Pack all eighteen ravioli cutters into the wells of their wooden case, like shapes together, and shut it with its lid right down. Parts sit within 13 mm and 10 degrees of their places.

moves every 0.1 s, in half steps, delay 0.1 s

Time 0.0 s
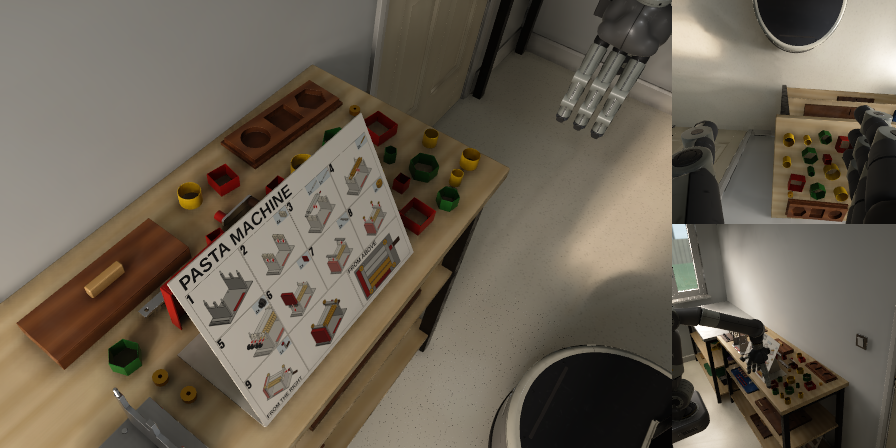C552 R623659450500600500441500419152t500408676i530590678m500590678r470590678e687559382

hold
Ri500503499r500503499
Ri500513494r500513494
Ri500520490r500520490
Ri500528482r500528482
Ri500522485r500522485
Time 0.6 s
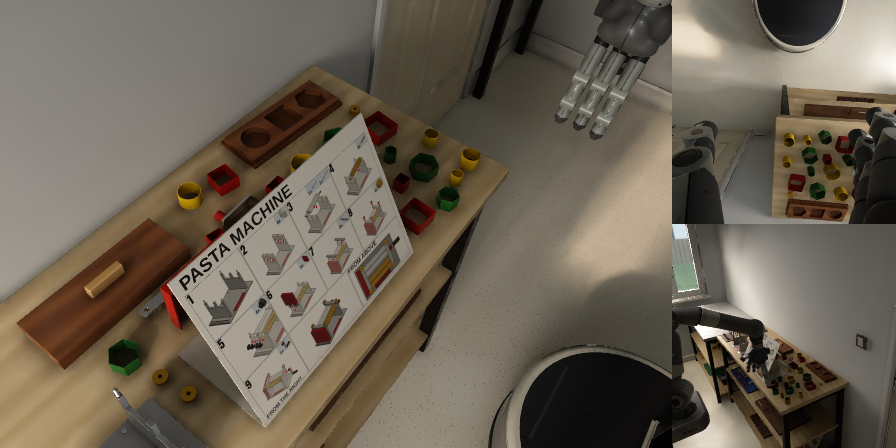C552 R623659450500600500441500419152t500408676i530605672m500590678r470605672e687559382

Ri500515489r500515489
Ri500508494r500508494
hold
Rt500501500m500499500
R493506500500504500500t500509500m500491500
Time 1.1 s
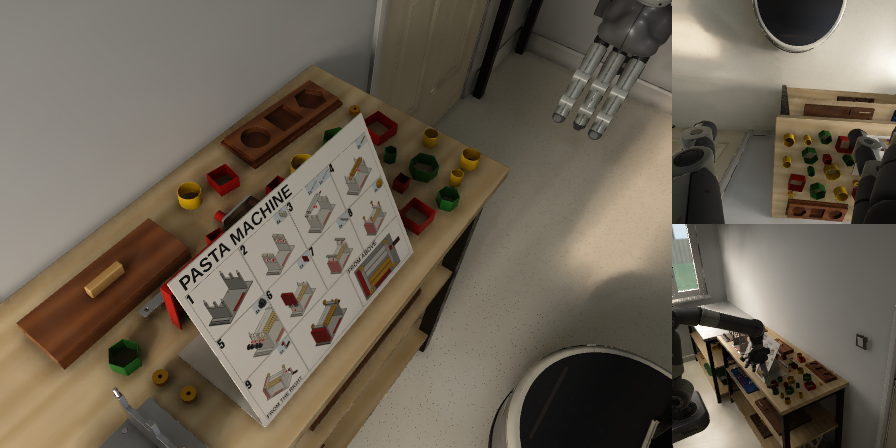C552 R623659450500600500441500419152t500407676i530624657m500590678r470624657e687559382

R481518502500508500500t500512500m500488500
R466532506500516500500t500511500m500489500
R450546508498522501500t500509499m500490499
R439558509500528503500t500508499m500489499
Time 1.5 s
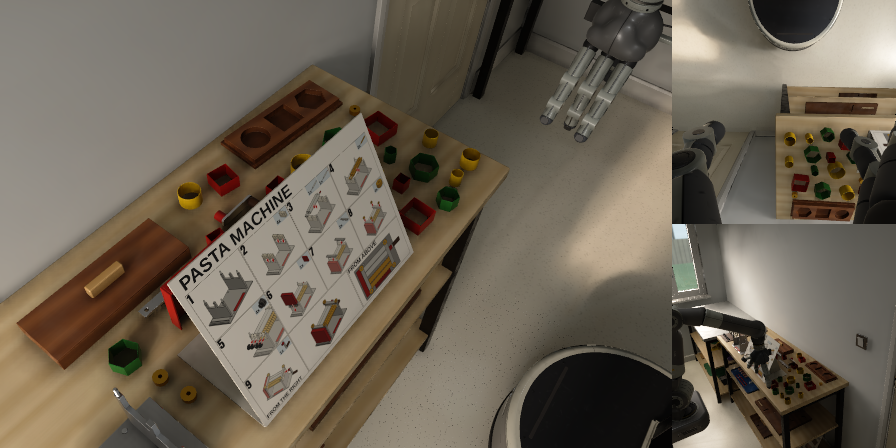C552 R619663451500600500435500424137t500418676i530624658m500579679r470624658e684560385

R429566509500534503500t500507500m500489500
R425570510500536503500t500507500m500488500
R423572511500536503500t500507500m500488500
R423572511500534503500t500508500m500488500
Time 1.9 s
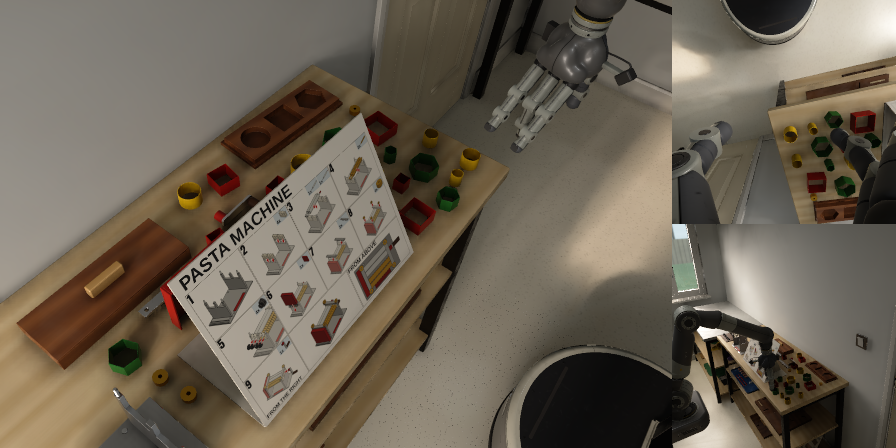C552 R604677453500600499418499442116t500426676i530624658m500566678r470624658e673564399

R423572509501534504500t500508500m500488500
R425574510502536503500t500508500m500488500
R425574510502536503500t500509500m500488500
R433572508501530504500t500509500m500488500
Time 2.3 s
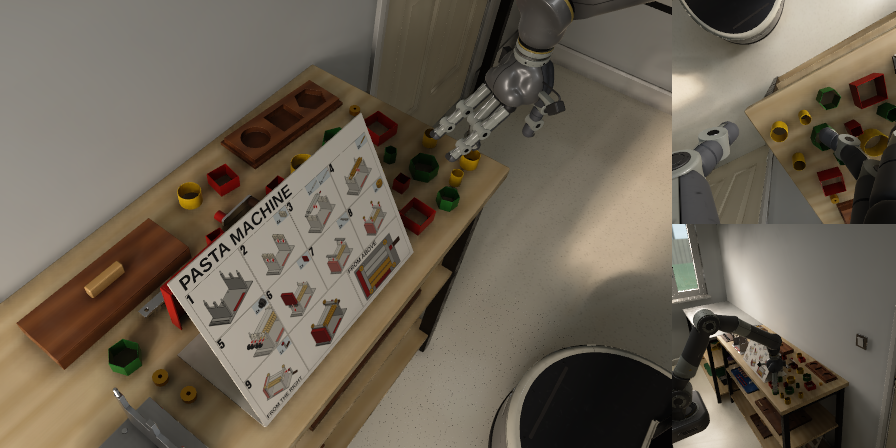C552 R587693455499600499406499467093t500434676i530624658m500551678r470624658e658573411

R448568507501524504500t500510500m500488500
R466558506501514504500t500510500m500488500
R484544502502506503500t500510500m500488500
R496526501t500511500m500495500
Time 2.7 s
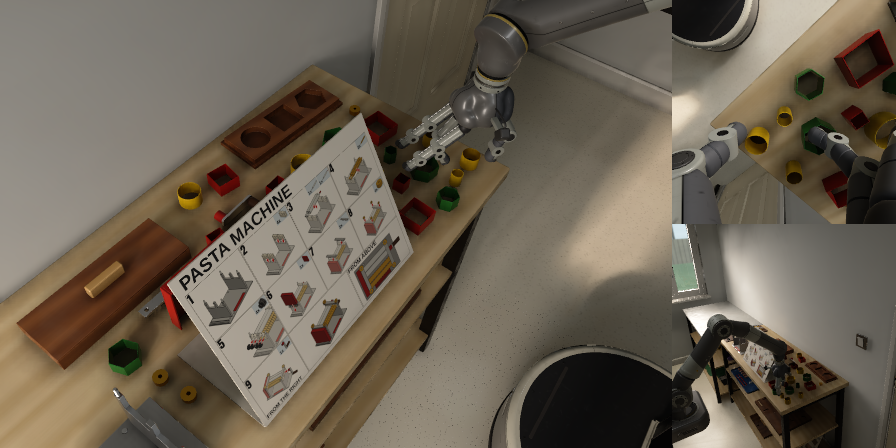C552 R575709457498600499401497485070t500444676i530624658m500538678r470624658e646582417

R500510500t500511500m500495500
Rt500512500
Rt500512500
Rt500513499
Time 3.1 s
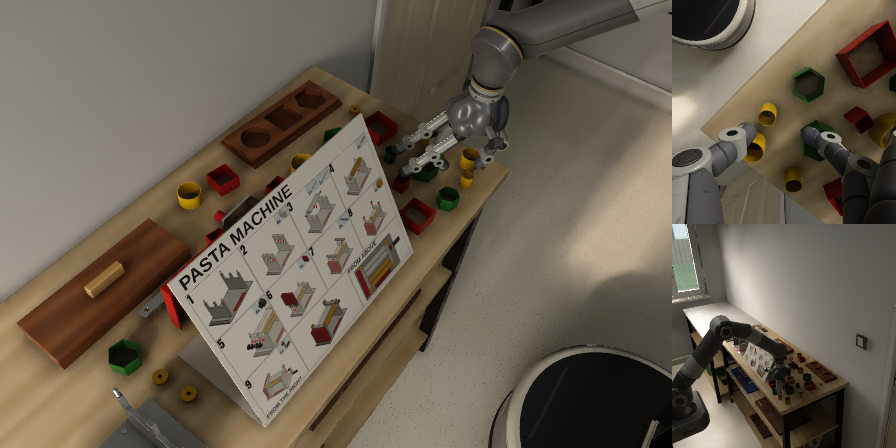C552 R574712457497600500401497486050t500456676i530624658m500530678r470624658e644583418

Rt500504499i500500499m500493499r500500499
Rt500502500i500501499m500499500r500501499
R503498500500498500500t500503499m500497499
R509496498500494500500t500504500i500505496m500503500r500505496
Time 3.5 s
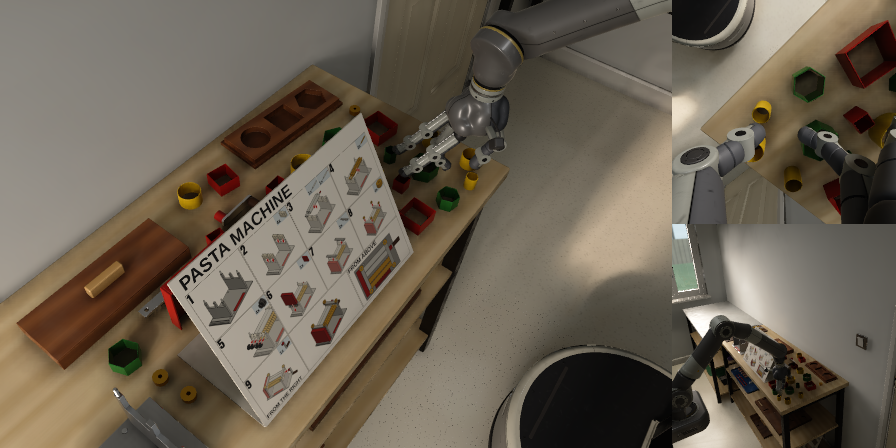C552 R574712457497600500401497486037t500465676i530621660m500526678r470621660e645583418

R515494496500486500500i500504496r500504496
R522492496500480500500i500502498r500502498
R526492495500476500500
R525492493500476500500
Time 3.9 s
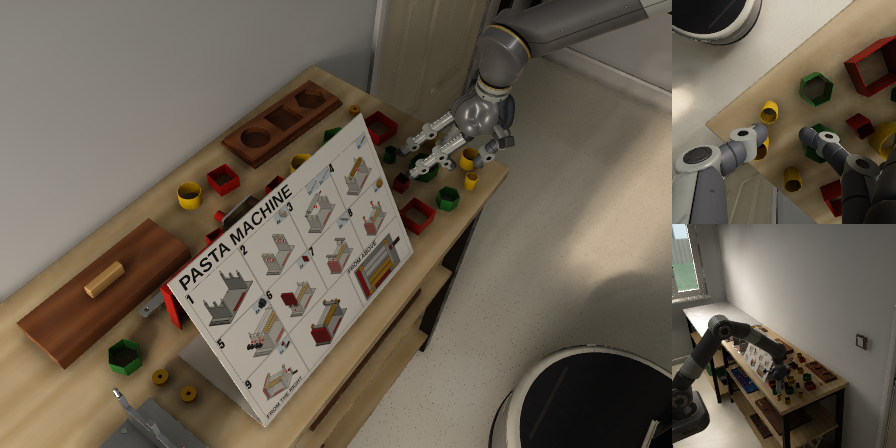C552 R577711456497600500403497476036t500469676i530625657m500528678r470625657e647581418

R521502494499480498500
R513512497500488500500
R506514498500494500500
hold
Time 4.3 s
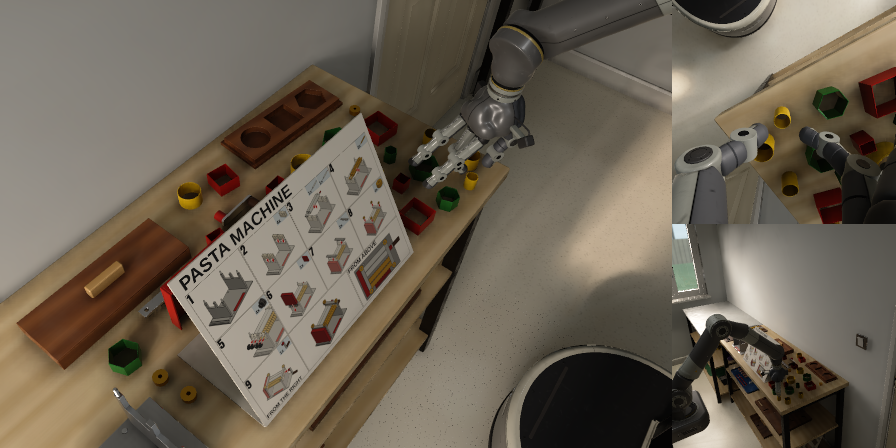C552 R582711455497600499408497462036t500469676i530625657m500529678r470625657e651580418

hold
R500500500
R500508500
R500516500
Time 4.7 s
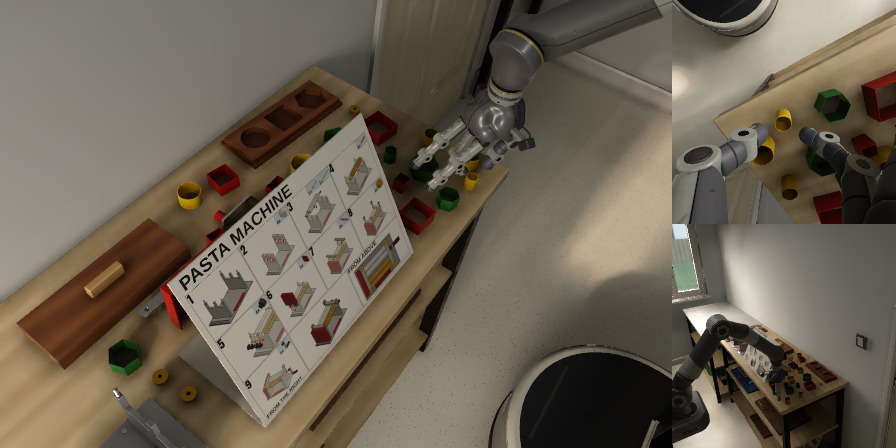C552 R582712455497600499408497461036t500469676i530625657m500529678r470625657e650580418

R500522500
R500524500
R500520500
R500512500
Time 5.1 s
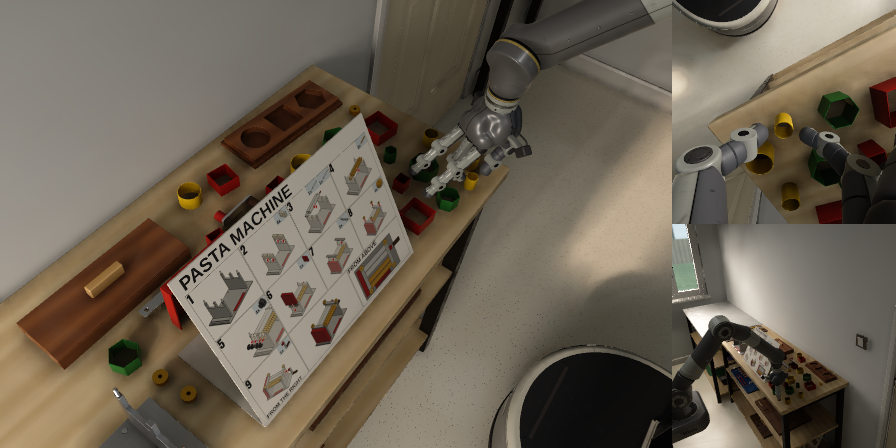C552 R582717455497600499408497461036t500469676i530625657m500529678r470625657e649582420

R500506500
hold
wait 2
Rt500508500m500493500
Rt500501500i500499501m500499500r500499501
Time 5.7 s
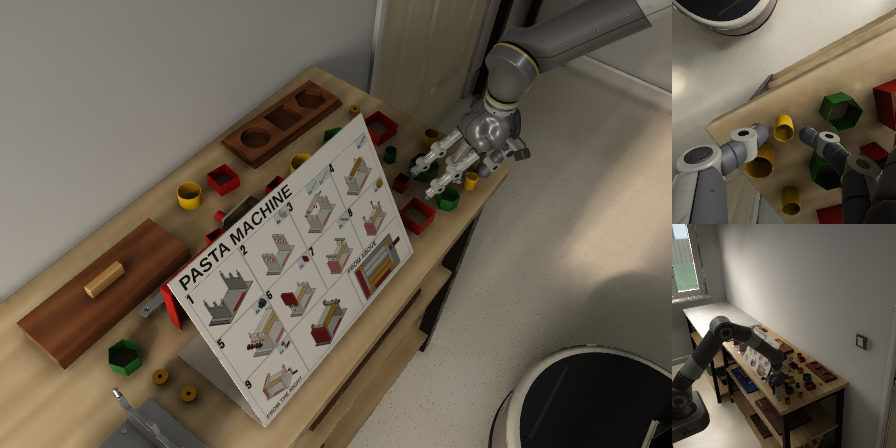C552 R582718455497600499408497461036t500469676i530625657m500529678r470625657e648583420

Rt500502500i500496504m500498500r500496504
Rt500505500i500499500m500496500r500499500
Rt500505500i500501499m500496500r500501499
Rm500496500
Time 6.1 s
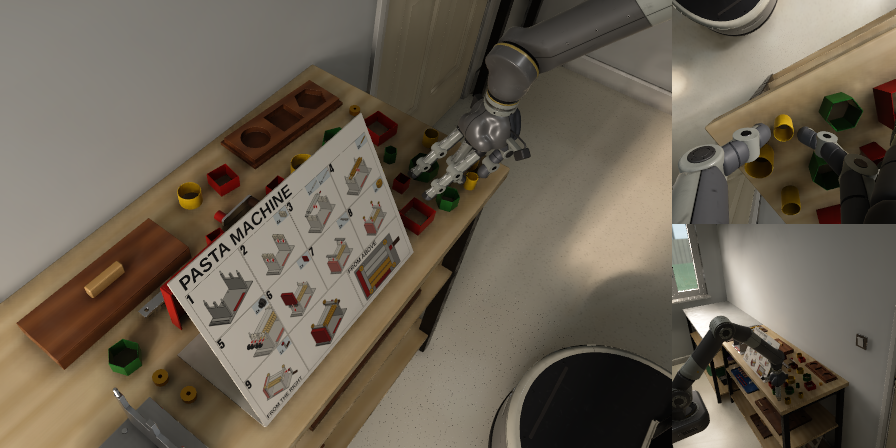C552 R582718455497600499408497461030t500472676i530622659m500525678r470622659e648583420

Rt500505500m500496500
Rm500496500
Rt500501499i500499501m500498499r500499501
Ri500495504m500498499r500495504
R502494499i500494505r500494505
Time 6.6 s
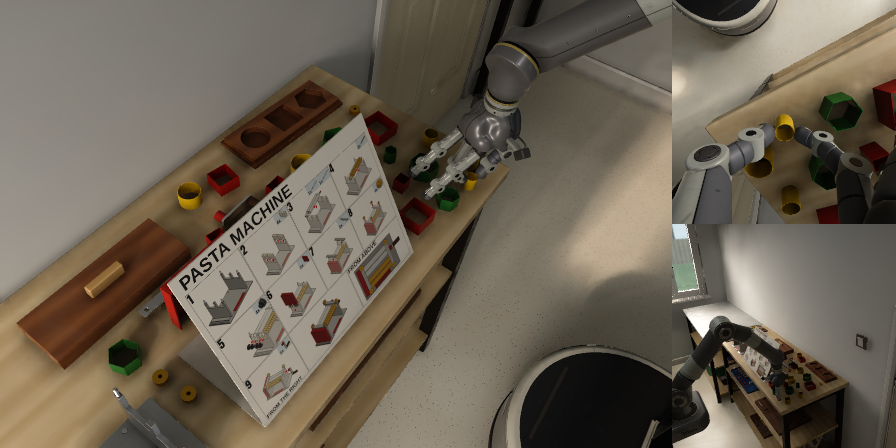C552 R582718455497600499408497461021t500477676i530625657m500522678r470625657e648583420

R502480499t500502499i500494505m500497499r500494505
R500458500i500495504r500495504
R500440500
R509426505497502500500
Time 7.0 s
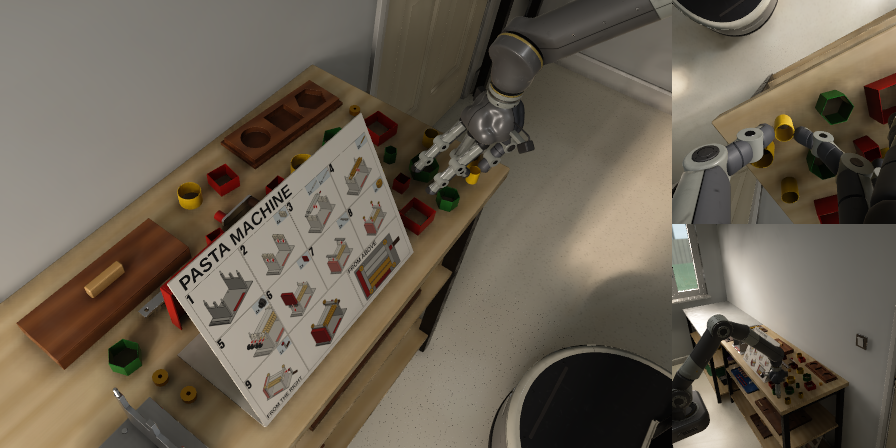C552 R582712455496600499408496461022t500477675i530618663m500522678r470618663e650580419

R523418513497504500500
R534414522500506500500
R541414524500508500500
R545416526499508498500
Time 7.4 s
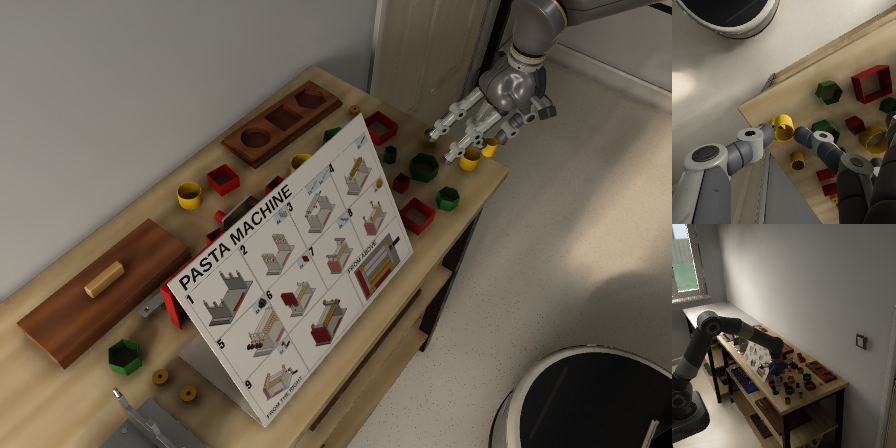C552 R588693458496600499407496464021t500477675i530617663m500522678r470617663e659573413

R548418526499508498500t500502500i500499501r500499501
R549418528499510498500
R549418528499510498500
R549420528499508498500
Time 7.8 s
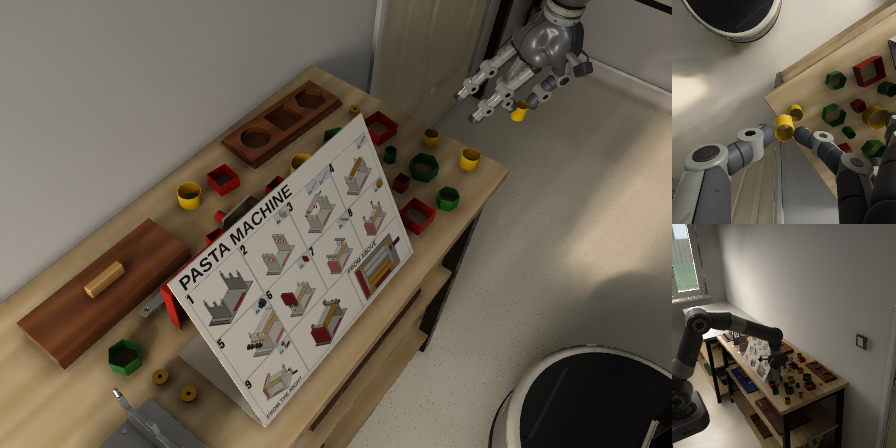C552 R598675464496600499405495470021t500477676i530616664m500522678r470616664e669567406

R548420529500508497500
R549418528500508497500
R550418529499508498500
R546424527499510498500
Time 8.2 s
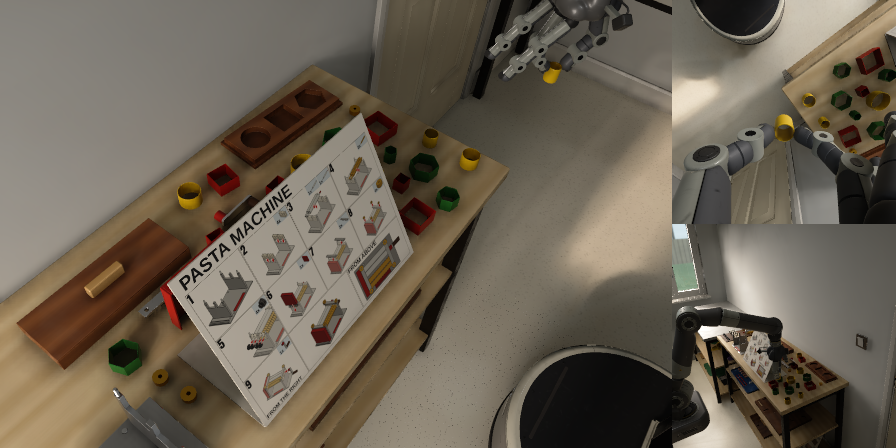C552 R609656470496600500403496476021t500477676i530616664m500522678r470616664e676564400

R540434525499508498500
R530448520499506498500
R523464513
R515478509499502498500
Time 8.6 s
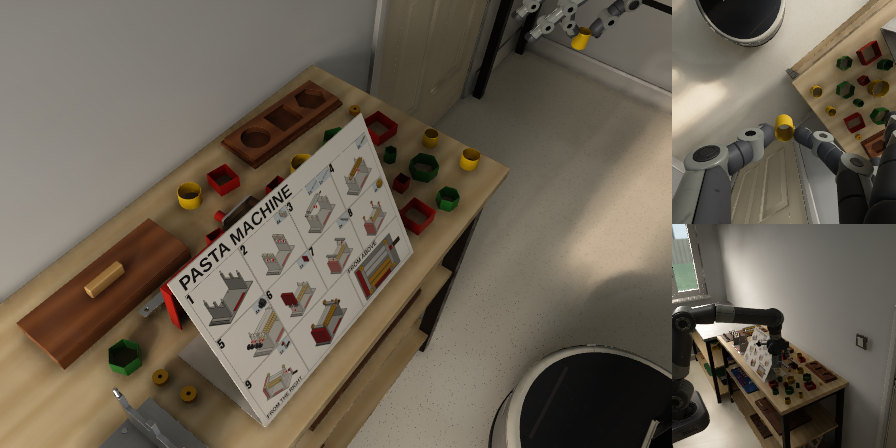C552 R616644474496600499402496481021t500477676i530616664m500522678r470616664e679562397

hold
hold
R500500500
hold
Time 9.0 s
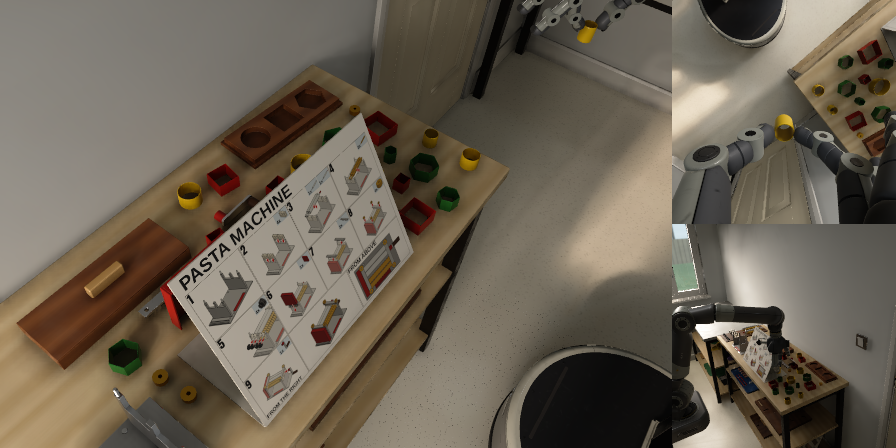C552 R618641476496600499402496482021t500477676i530616664m500522678r470616664e680562397

B497500503
B489500514
B479499529
R501498494 B468499542
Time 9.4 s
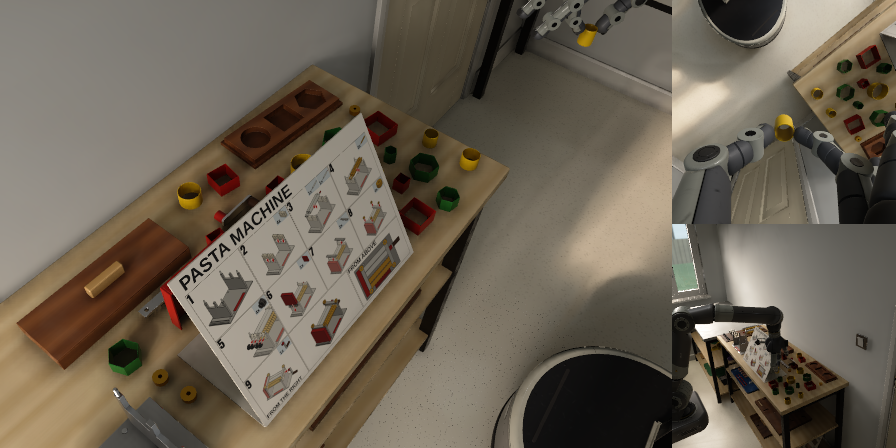C552 R618641472496600498402496479021t500477676i530616664m500522678r470616664e681562396

B459498552
R503498498 B452497562
R501498497 B448497568
B446497569
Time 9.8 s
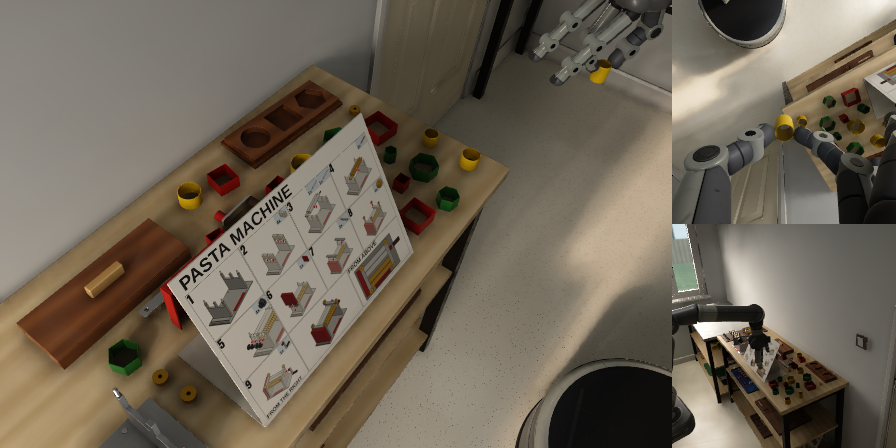C552 R617641444497600498407496463021t500477676i530616664m500522678r470616664e691562382

B447496569
B450497566
R500500500 B456497556
B463498547
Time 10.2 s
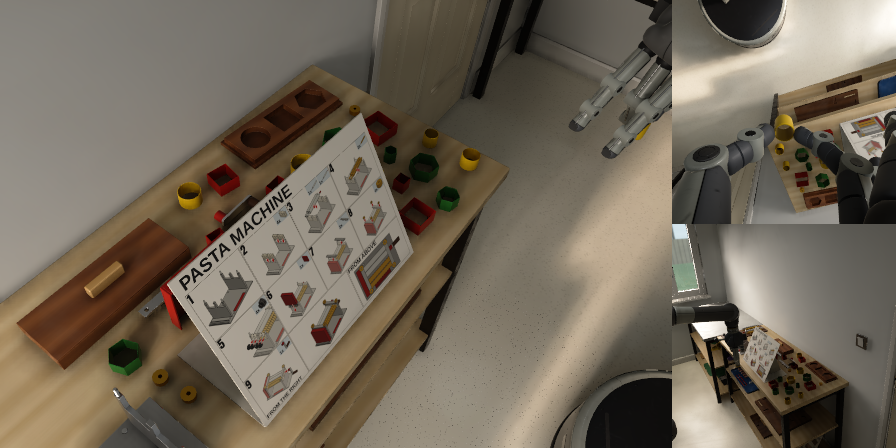C552 R623641412497600498417496444021t500477676i530616664m500522678r470616664e708562367

B473499533
R499502504500500500500 B484499520
B496499509
B507500510
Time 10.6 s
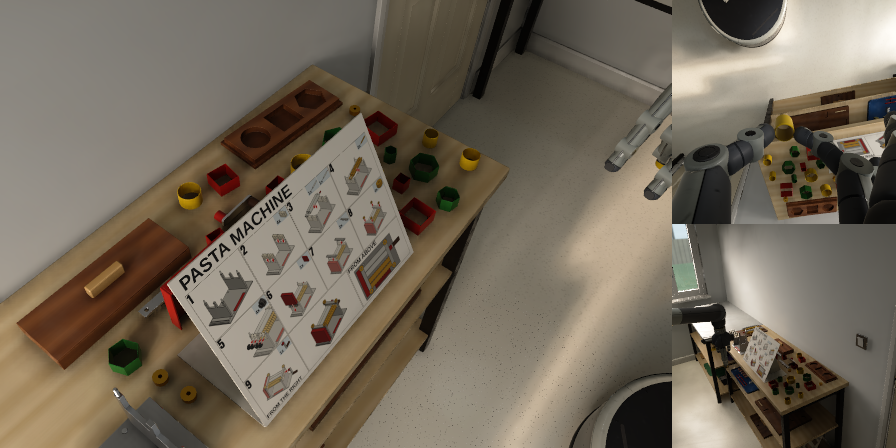C552 R628641400497600498423496437021t500477676i530616664m500522678r470616664e719562361

B519500523
B530500537
B539501550
B547502562
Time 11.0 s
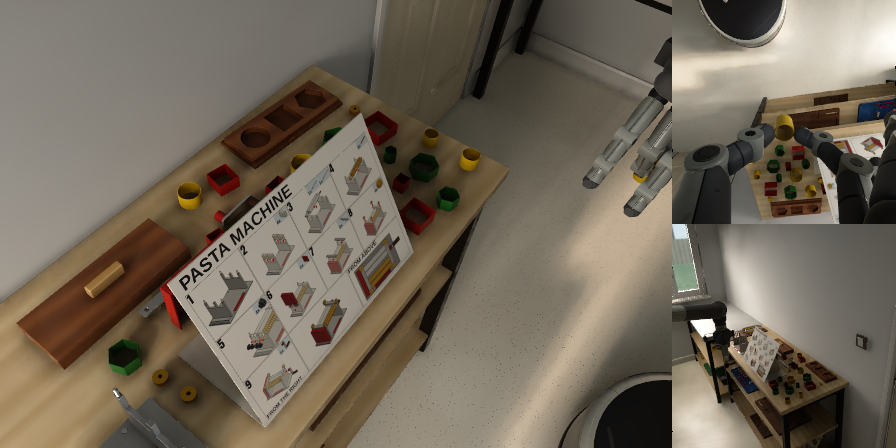C552 R614641391497600497427496431021t500477676i530616664m500522678r470616664e711562359

R498500496 B553503568
R498500496 B557504572
B560504575
B560504573
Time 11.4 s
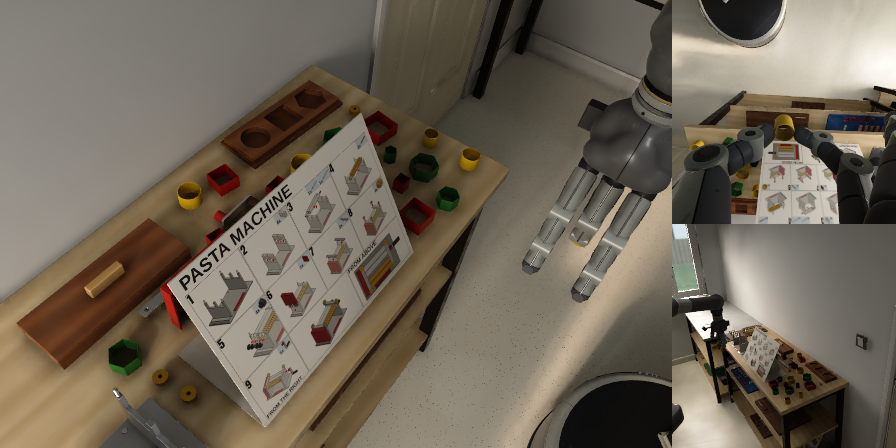C552 R584641361498600497444496418021t500477676i530616664m500522678r470616664e686562351

B557504570
B553504565
B547503557
B538502545
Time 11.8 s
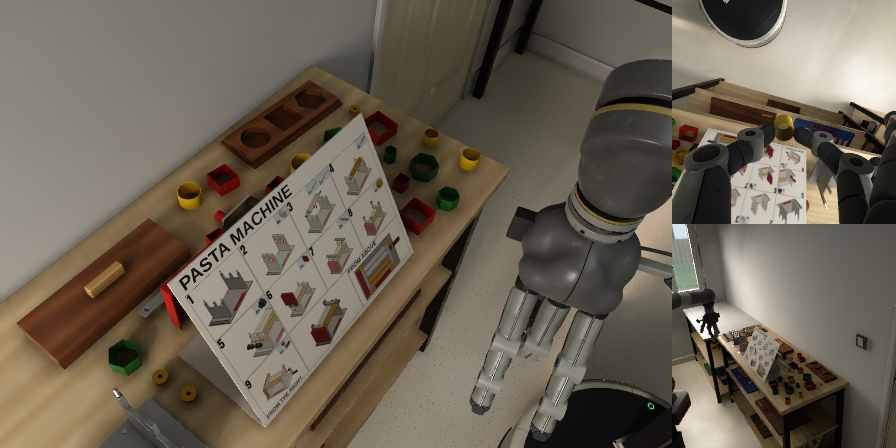C552 R560641325499600496462496408021t500477676i530616664m500522678r470616664e661562336

B528502533
R503498503 B517501520
R503498503 B507501506
R501498507 B504501495
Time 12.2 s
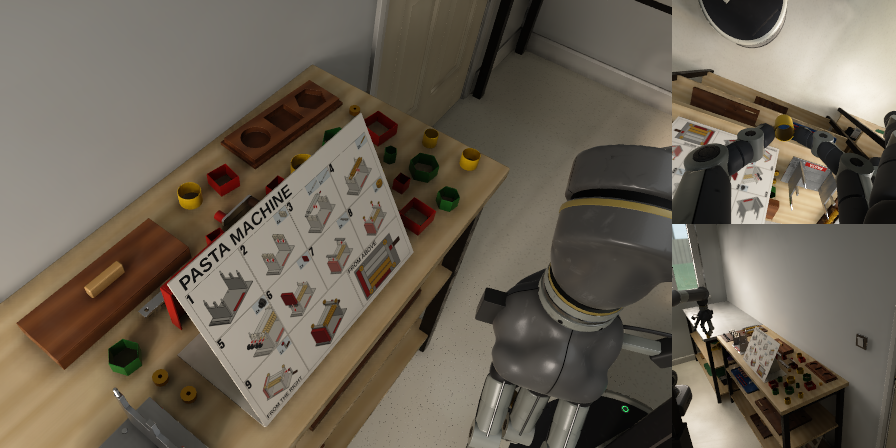C552 R552641308499600497471497405021t500477676i530616664m500522678r470616664e650562327

B508501485
B514501474
B519500464
B524500455
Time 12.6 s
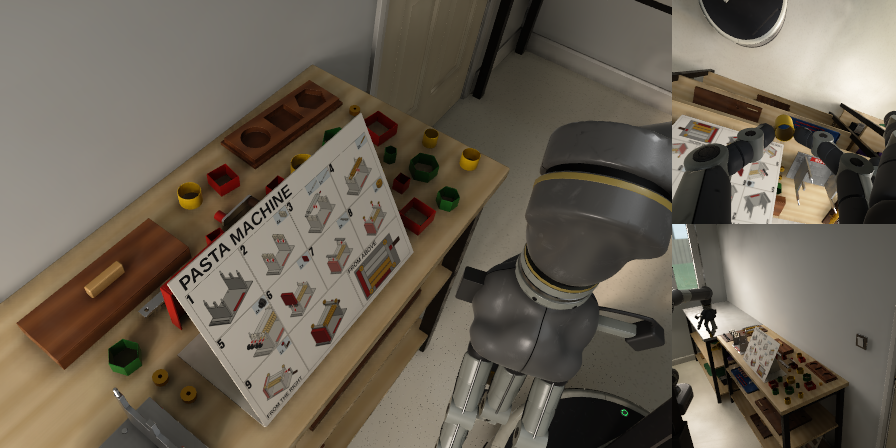C552 R546641314499600497466496406021t500477676i530616664m500522678r470616664e646562327

R500500504 B529499448
B534499440
R498502501500502500500 B538498434
B541498428
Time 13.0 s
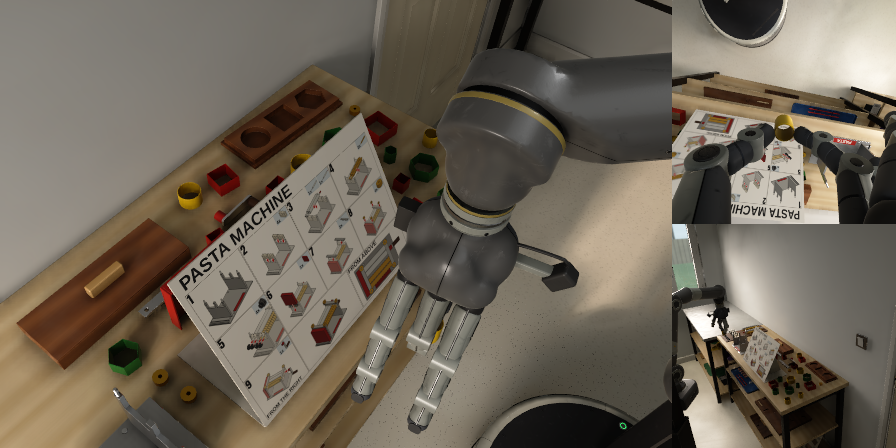C552 R532641332498600497451496413021t500477676i530616664m500522678r470616664e634562329

R500500502 B543497424
B545497420
B546497419
B546496419
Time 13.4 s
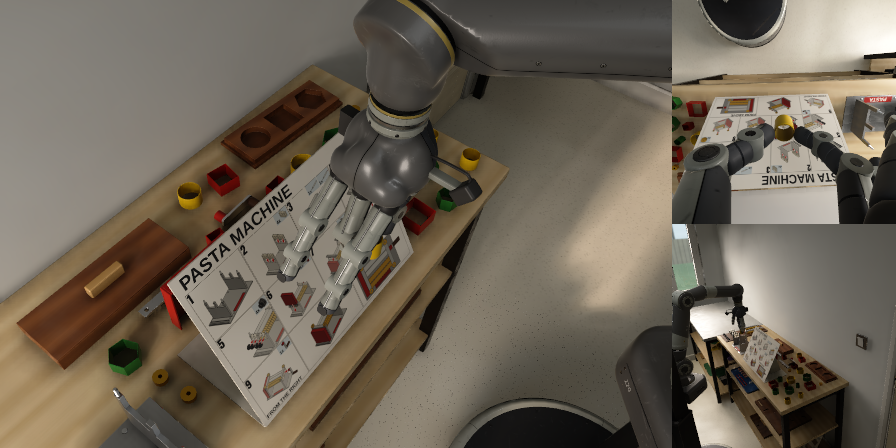C552 R518641362497600497432496427021t500477676i530616664m500522678r470616664e616562334

B546496418
B545496422
B544496426
B542497430
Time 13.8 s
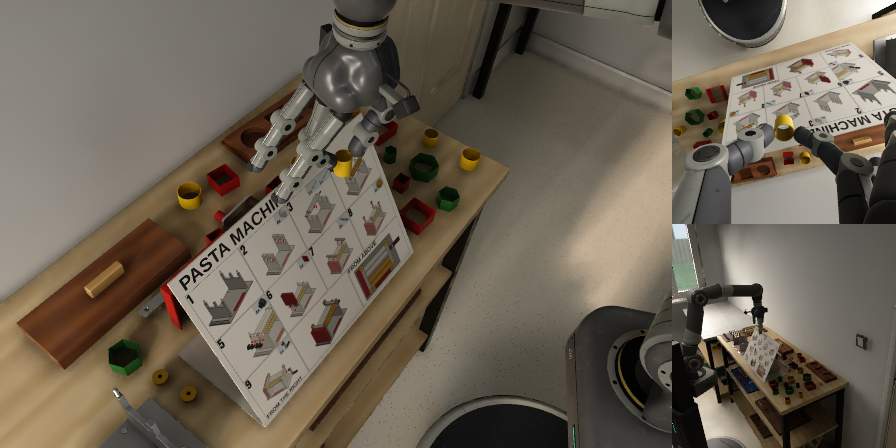C552 R510641396497600498416496446021t500477676i530616664m500522678r470616664e599562345

B538497437
B534497442
R502498499 B530498450
B526498459
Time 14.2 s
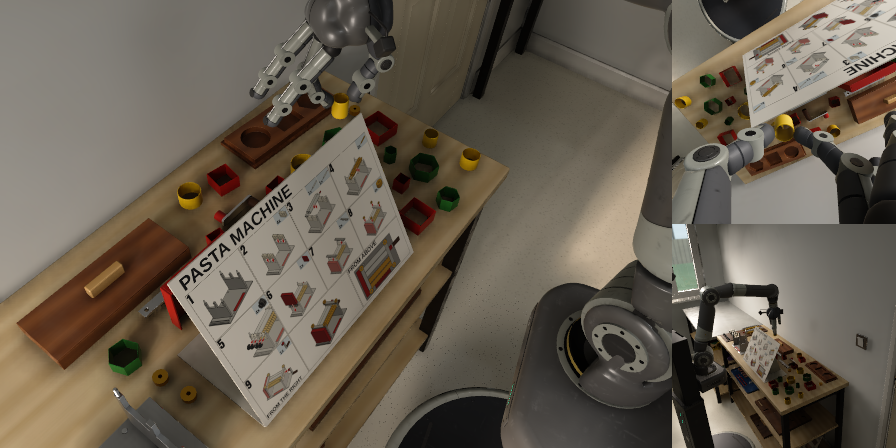C552 R510641424497600498407496464021t500477676i530616664m500522678r470616664e587562357

B521499466
B515499475
R501500497 B509499484
R500498496 B504499493
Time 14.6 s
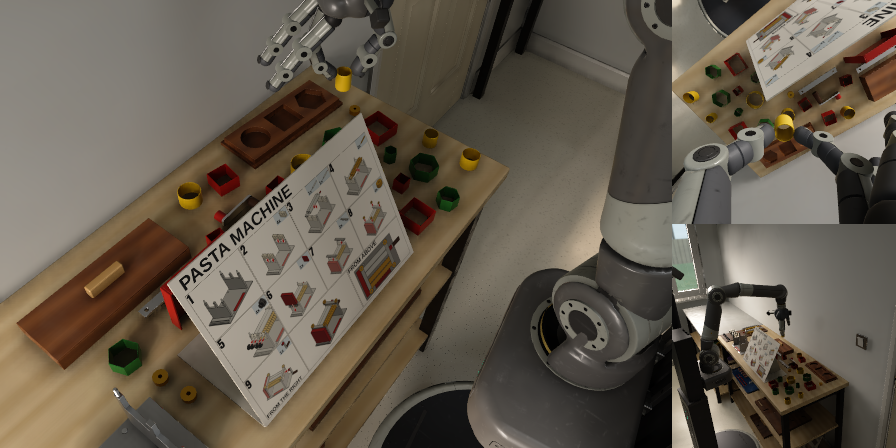C552 R512641437496600499404496473021t500477676i530616664m500522678r470616664e581562365

hold
hold
hold
hold
R493510507500498500500 B500500500
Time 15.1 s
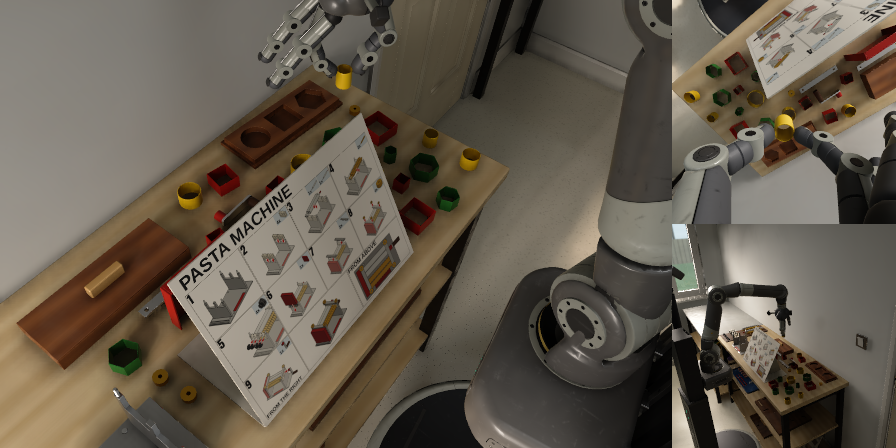C552 R512641437496600499404496473021t500477676i530616664m500522678r470616664e580562366

R484522517500496500500
R475536528500492500500
R466546536500490500500
R457558541500490500500
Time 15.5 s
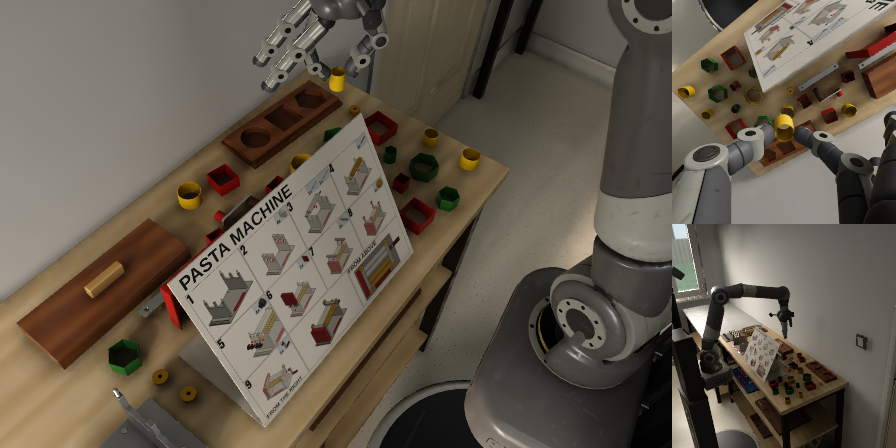C552 R508645441497600499405496470021t500477676i530616664m500522678r470616664e577564370

R452566548501488502500
R451568550501486502500
R451568550501486502500
R450570552503486501500
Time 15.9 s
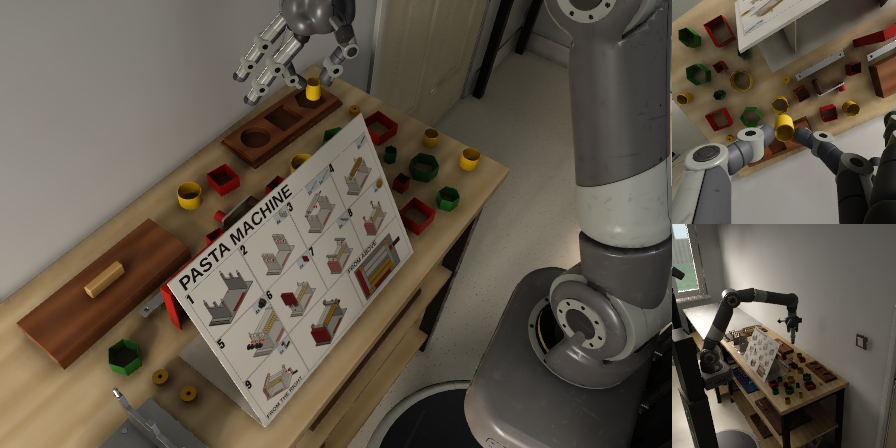C552 R498659451497600498408496461021t500477676i530616664m500522678r470616664e568571383

R450570552503486501500
R451568550502486503500
R451568550502486503500
R452570551501486502500
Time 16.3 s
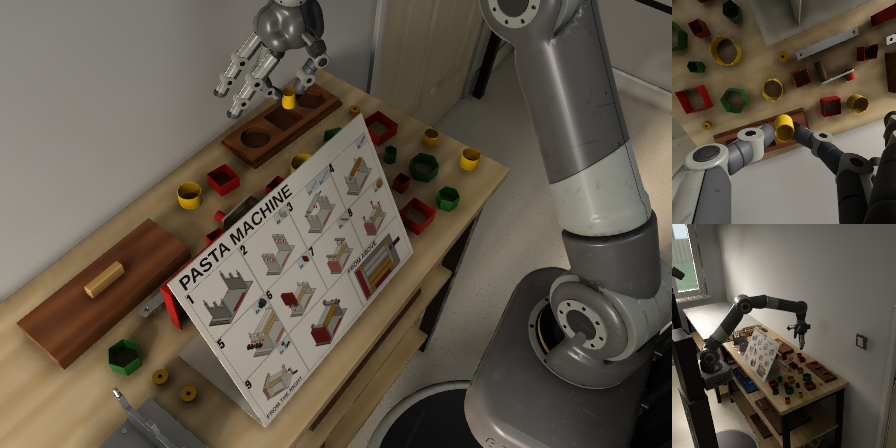C552 R487675462497600498413497451021t500477676i530616664m500522678r470616664e557583396

R450570552501486502500
R449570551503488501500
R454568547504490502500
R460566539502492503500
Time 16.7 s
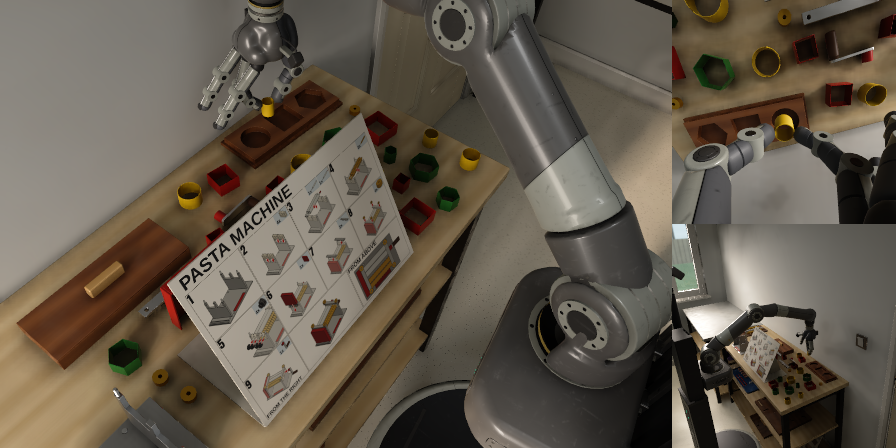C552 R476691474498600497418497443021t500477676i530616664m500522678r470616664e546600408

R471560530501494502500
R484548517503496501500
R493534507
R497516502
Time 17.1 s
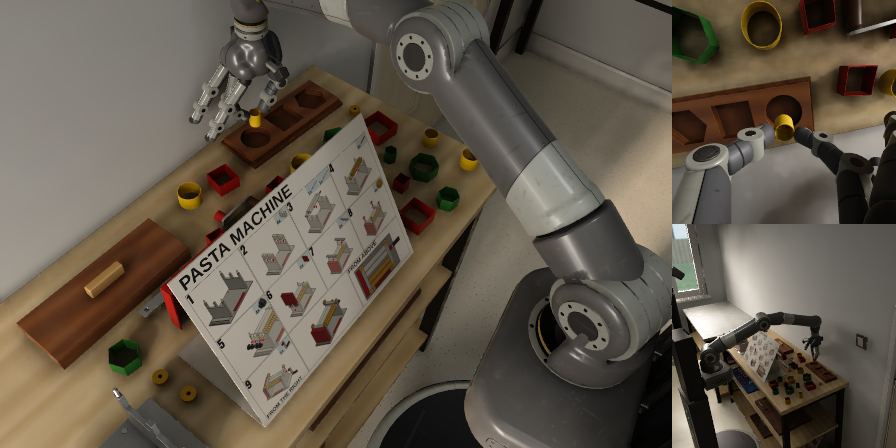C552 R470704480498600497421497439021t500477676i530616664m500522678r470616664e540615413

hold
R500500500
hold
R503500501
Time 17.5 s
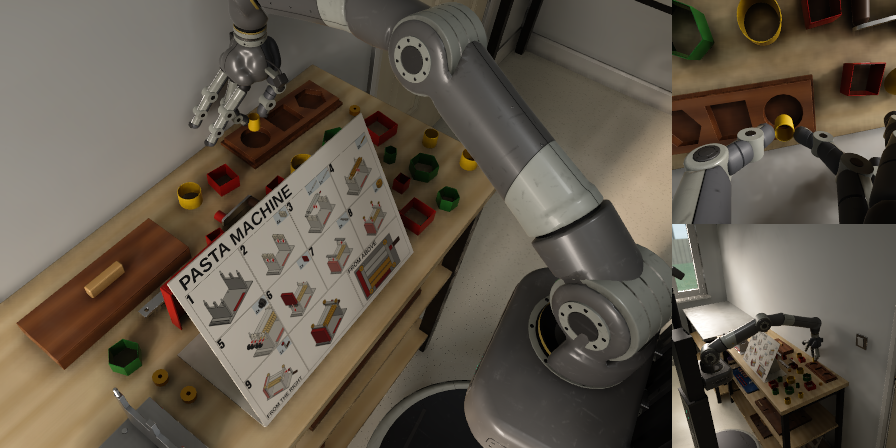C552 R469706480497600498421497439021t500477676i530616664m500522678r470616664e540616414

R502506499501500502500
R502512496
R501520497
R499528498
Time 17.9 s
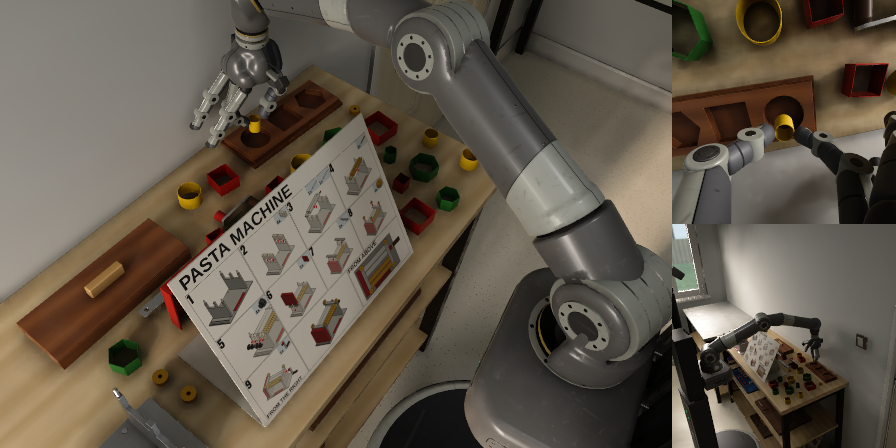C552 R470708480497600499421496439021t500477676i530616664m500522678r470616664e540615414

R500528500
R500524500
R500520500
R500518500
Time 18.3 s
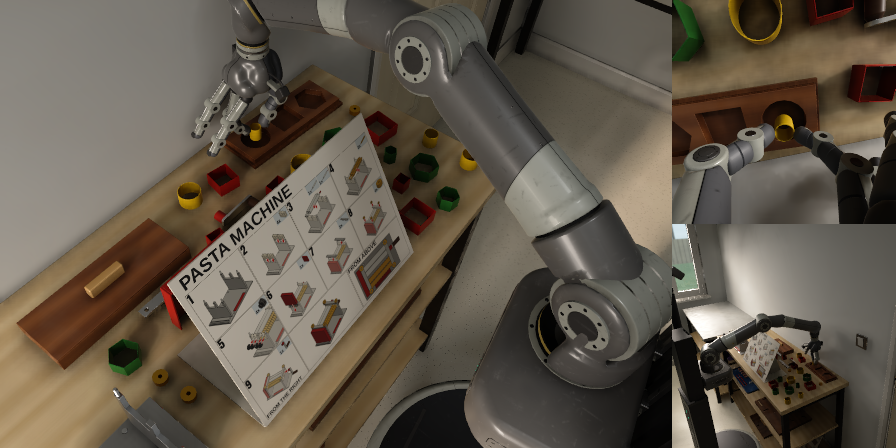C552 R470714480497600498421496439021t500477676i530616664m500522678r470616664e540617414

R500510500
R500504500
R500502500
hold
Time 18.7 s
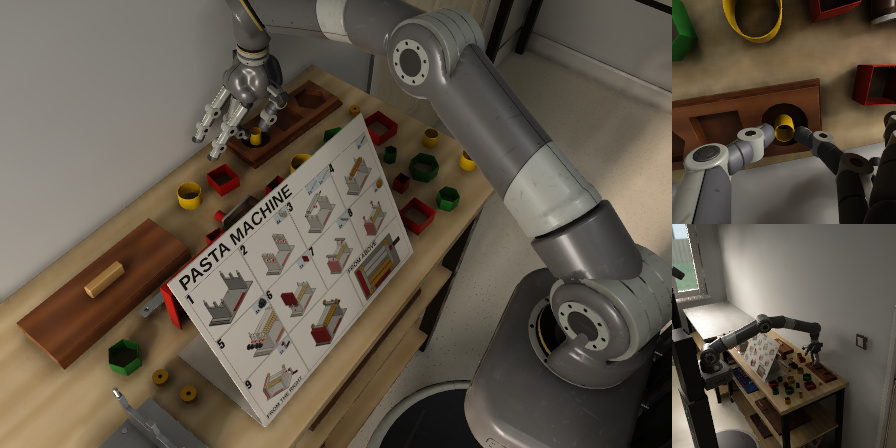C552 R470716480496600498421496439021t500477676i530616664m500522678r470616664e540618415

hold
hold
Rt500501500m500498500
R500498500t500501500m500499500
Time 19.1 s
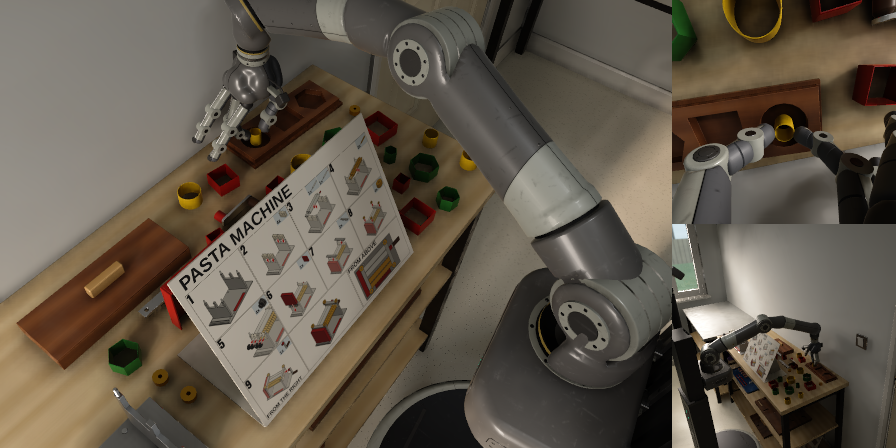C552 R470716480496600499421496439021t500477676i530616664m500522678r470616664e540618415

Rt500498500m500502500
Rt500497500m500503500
Rt500495500m500504500
Rt500493500i500502498m500505500r500502498
